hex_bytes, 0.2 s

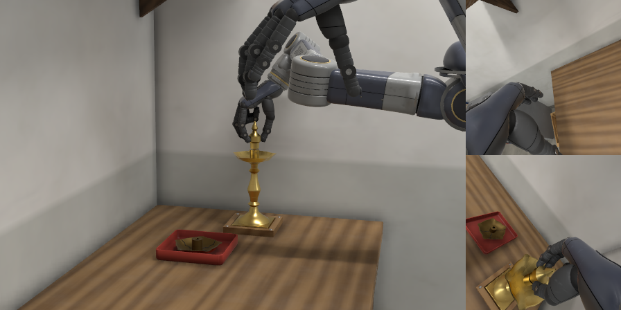R 55 297 1672, 0 100 1, -99 0 -12, 22, tips 15 28 124, 24 65 125, 6 65 125, -9 40 62, -21 39 56. L 77 82 785, 0 100 0, 100 0 7, 96, tips 15 12 123, 21 -106 124, 4 -106 125, -13 -107 122, -28 -104 102. Base. Camera 528, 0 20 98, 100 -1 0

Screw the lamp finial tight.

8048027FE7FE7FD7ACECB8008008008008008008008008008017FF7EA7F98017DD800800800800800800000800800800800800800800800800800800800800800800800800800
